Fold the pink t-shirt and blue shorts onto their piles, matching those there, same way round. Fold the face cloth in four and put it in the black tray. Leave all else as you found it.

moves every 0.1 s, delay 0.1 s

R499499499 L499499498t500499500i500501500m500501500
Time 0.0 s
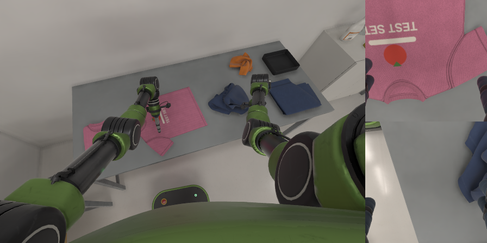C564 R597718367500600500482500598126t500425646i512574647m488574647e568638305 L464718364500600500518500402126t500575645i512426647m488426647e452626302

R499498499500498500500 L499499498500502500500
R498498499500495500500t500501500i500499500m500499500 L499498499501504500500
R496497498500491500500t500502501i500498501m500498501 L498498499501508500500t500497501i500502501m500502501
R494497498500486500500t500508503i500494502m500494502 L497498499501512500500t500494503i500505502m500505502
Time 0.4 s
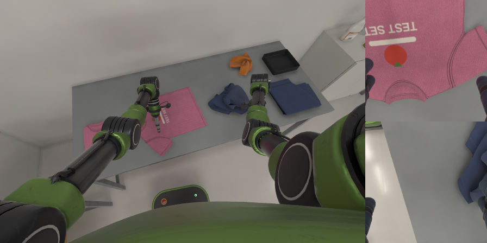C564 R596718368500600500478500597126t500426646i512573647m488573647e567639305 L464718364500600500514500401126t500574646i512427647m488427647e452626302

R493496497500482500500t500502500i500499500m500499500 L497498500501516501500t500497501i500503501m500503501
R492496497500480500500t500510503i500493502m500493502 L497497501501519501500t500490503i500508502m500508502
R491495498501479500500t500499498i500499499m500499499 L496497501502520501500t500500498i500502499m500502499
R491495498501478499500t500504501i500497501m500497501 L496497500502521501500t500498500i500502500m500502500
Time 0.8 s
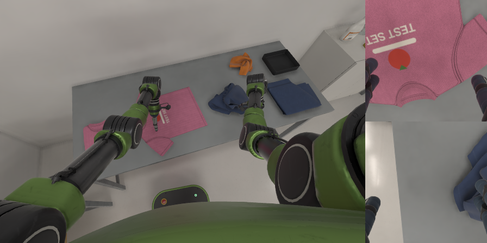C564 R595717367500600500459500591118t500433648i512568648m488568648e565641303 L464718365499600501496501400116t500566648i512433649m488433649e453625303

R490494498500477499500t500511502i500491502m500491502 L496497499501521501500t500490502i500507502m500507502
R490495497500477499500t500499499i500502499m500502499 L496496499501521501500t500501499i500499499m500499499
R490495497500478500500t500503500i500497500m500497500 L496496500501520501500t500495501i500504501m500504501
R490495497500478500500t500495496i500503497m500503497 L496496500501521501500t500505497i500497498m500497498
